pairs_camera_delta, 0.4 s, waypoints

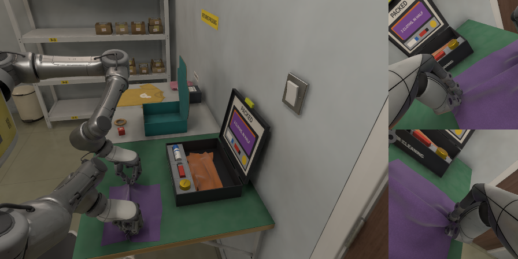R -197 308 763, 5 83 55, 98 -14 13, 0, tips 16 36 134, 25 51 135, 4 52 135, -11 45 61. L -227 185 895, 6 84 54, -98 15 -13, 0, tips 16 -38 133, 26 -49 134, 8 -49 134, -11 -47 60. Base. Camera 701, 2 -85 -53

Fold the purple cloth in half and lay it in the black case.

R: position x=+3 y=-25 z=-16 rotation rx=+0.0 ry=+0.1 rz=+0.0 thumb thumb_x=+2 thumb_y=+22 thumb_z=-8 index index_x=-3 index_y=-10 index_z=-4 middle middle_x=+1 middle_y=-9 middle_z=-5 ring ring_x=+0 ring_y=+1 ring_z=-1 | L: position x=+0 y=+0 z=+0 thumb thumb_x=+2 thumb_y=-19 thumb_z=-6 index index_x=-4 index_y=+7 index_z=-3 middle middle_x=-2 middle_y=+8 middle_z=-4 ring ring_x=+0 ring_y=+0 ring_z=+0 | base forward=+0 left=+0 turn_left=+0.0
